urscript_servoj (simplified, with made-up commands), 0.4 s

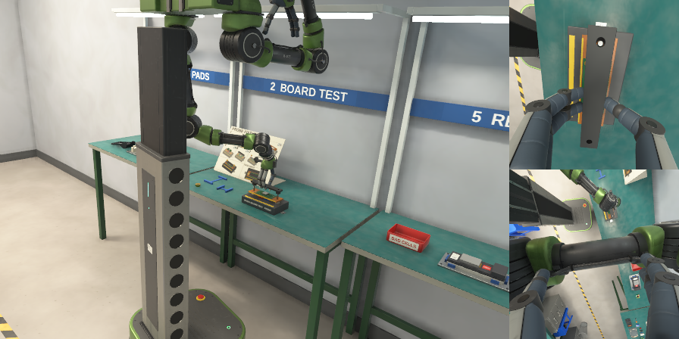R joints -2 78 129 -1 113 1, 266 -213 1619, 0 0 -100, 100 0 0, 126, tips 0 -75 146, 12 74 147, -12 74 147. L joints -43 0 87 -34 -68 -117, 423 -22 912, -2 0 -100, 98 22 -2, 25, tips 0 21 144, 12 -21 146, -12 -21 146. Torso joints 823. Base. Camera -719 -1320 1572, 60 73 -32, 79 -61 6
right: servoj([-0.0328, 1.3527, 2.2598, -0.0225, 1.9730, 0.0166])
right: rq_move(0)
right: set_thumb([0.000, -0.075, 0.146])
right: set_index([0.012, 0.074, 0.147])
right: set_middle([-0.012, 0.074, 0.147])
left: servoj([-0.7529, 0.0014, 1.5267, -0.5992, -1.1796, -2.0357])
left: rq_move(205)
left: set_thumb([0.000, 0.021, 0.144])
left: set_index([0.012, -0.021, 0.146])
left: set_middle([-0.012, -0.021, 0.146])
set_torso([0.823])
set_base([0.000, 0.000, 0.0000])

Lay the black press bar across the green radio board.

left: servoj([-0.7531, 0.0072, 1.4831, -0.6086, -1.1488, -2.0124])
left: rq_move(236)
left: set_thumb([0.000, 0.006, 0.139])
left: set_index([0.012, -0.008, 0.142])
left: set_middle([-0.012, -0.008, 0.142])
set_base([0.000, 0.000, 0.0001])
